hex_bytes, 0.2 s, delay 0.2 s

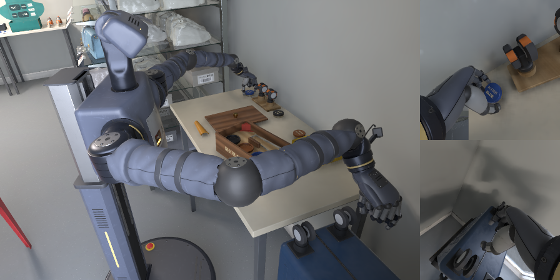R 369 580 525, 0 100 0, 56 0 -83, 30, tips 15 16 124, 15 78 126, 6 44 74, -10 40 66, -22 39 60. L 182 704 1608, 0 100 0, -88 0 -48, 38, tips 15 -10 125, 15 -83 126, 6 -43 74, -10 -40 66, -21 -39 60. Base. Camera 727, -3 53 84, 100 6 0

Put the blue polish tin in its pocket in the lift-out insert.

800800800800800800AF0800800800800800800800800800800800800800800800800800800800800800B1C7FF7E1800800836800800800800800800800800800800800800800
